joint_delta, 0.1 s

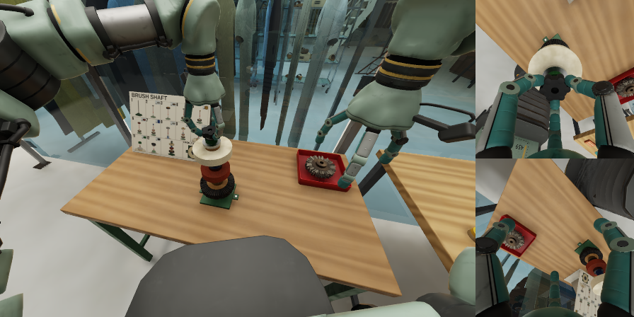R joints 126 58 -86 124 -105 136 120, 322 -273 328, 0 0 -100, 16 99 0, 134, tips 0 -75 146, 65 37 147, -65 37 147. L joints 117 13 -94 82 -104 118 3, 490 21 309, 0 1 -100, 89 -45 0, 37, tips 0 27 147, 23 -13 147, -24 -13 147. Torso joints 255. Base. Head -7 43. Camera 107 -12 556, 72 -9 -69, -12 -99 0

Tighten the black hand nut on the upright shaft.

R500500500500500500500501t500500500i500500500m500500500 L500499499499500500497482t500486493i480512489m520511489 B500500500
